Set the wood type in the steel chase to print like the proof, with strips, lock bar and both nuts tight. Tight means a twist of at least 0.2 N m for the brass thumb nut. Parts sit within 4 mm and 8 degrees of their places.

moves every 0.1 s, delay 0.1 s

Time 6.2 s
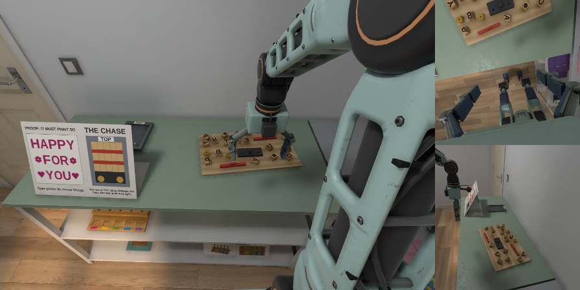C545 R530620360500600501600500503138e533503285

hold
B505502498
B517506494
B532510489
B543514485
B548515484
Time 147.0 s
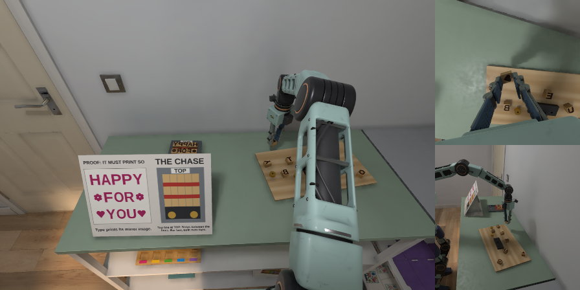C545 R560664426501600506584496554029e552560342

R437500491499483500500
R436499491499483501500
R436500491499483501500
R435500491500482500500
R436500491500482500500
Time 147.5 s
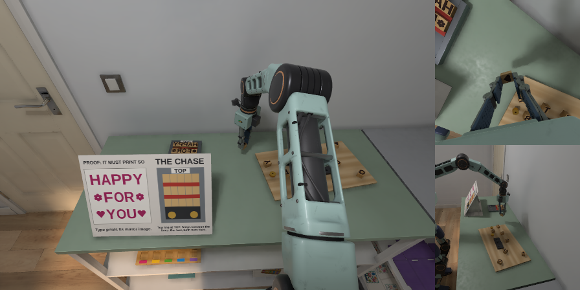C545 R526664421499600504562497578029e538553341

R436500491500483501500
R437500491500483501500
R436501491500483501500
R435501491500483500500
R437502492500483500500
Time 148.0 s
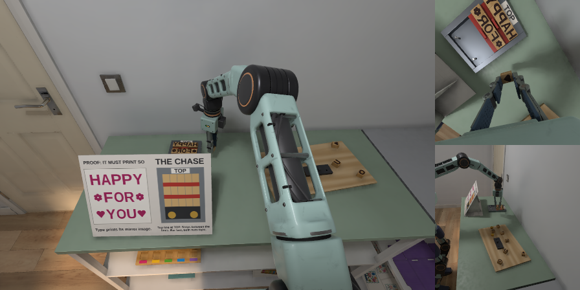C545 R494664417498600504537497593029e522553341

R435502492500483501500
R437503492501484501500
R441505492501487501500
R447507493501490501500
R462512495
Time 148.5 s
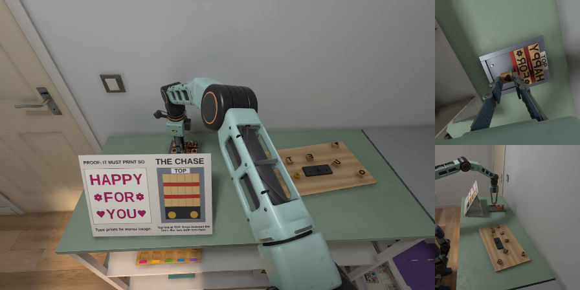C545 R457666412496600503506497600029e505562340

R476515497500498500500
R490511499
hold
hold
hold
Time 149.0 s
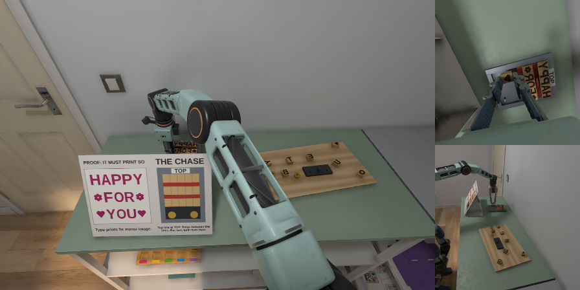C545 R448670410496600503503497600029e497571339

hold
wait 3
R502502503
R504503505
R503504504
R501505501
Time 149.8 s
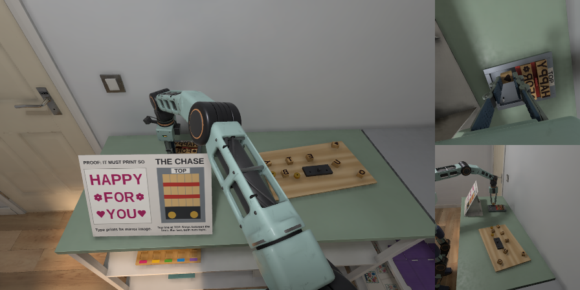C545 R450671412496600503503497600029e498572340

R500509500
R500513500
R500514500
R500512500
R500507500
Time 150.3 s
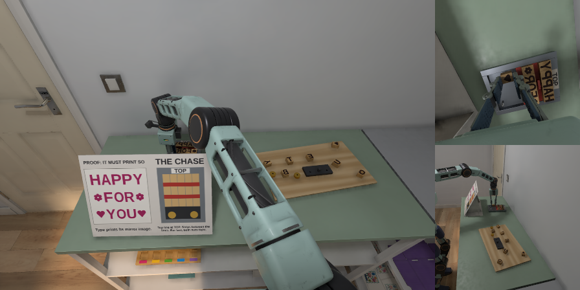C545 R450677412496600503503497600029e497576340

R500504500
R500502500
hold
hold
R500501500500500500514
R500501500500501500505
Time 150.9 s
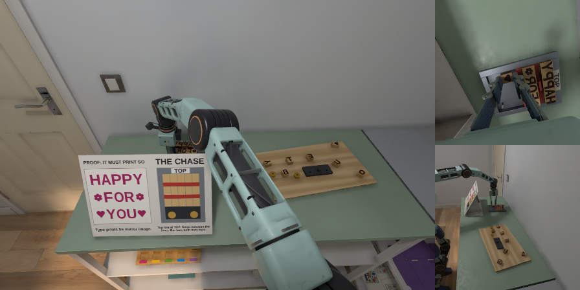C545 R450679412496600504503496600029e497577341

hold
R500500500500500500500
hold
hold
R500488500
R503476500
